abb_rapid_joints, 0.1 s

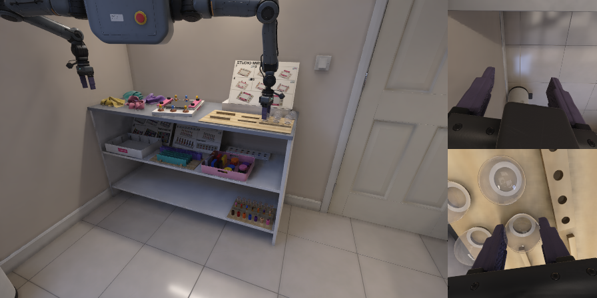R joints 71 100 -131 90 -30 3 20, 133 -653 856, 0 0 -100, -87 49 0, 46. L joints 86 89 -110 121 -69 -12 87, 301 450 991, 0 0 -100, -53 -85 0, 76. Torso joints 712. Base. Camera -1108 -375 1239, 90 -2 -44, -2 -100 1
T_ROB_R: MoveAbsJ [71.4,99.7,-131.4,90.3,-30.5,2.8,20.4], vmax, fine, tool0;
T_ROB_R: g_MoveTo 46.2;
T_ROB_L: MoveAbsJ [86.3,89.3,-110.2,120.7,-69.1,-12.1,87.0], vmax, fine, tool0;
T_ROB_L: g_MoveTo 76.4;
Set_torso [711.9];
Set_base [0.0,0.0,0.0];

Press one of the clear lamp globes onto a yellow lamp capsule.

T_ROB_R: MoveAbsJ [69.7,102.4,-126.5,92.4,-33.8,2.2,19.2], vmax, fine, tool0;
T_ROB_R: g_MoveTo 36.2;
T_ROB_L: MoveAbsJ [86.2,89.3,-110.1,120.7,-69.1,-12.1,87.1], vmax, fine, tool0;
Set_base [0.2,0.1,0.0];
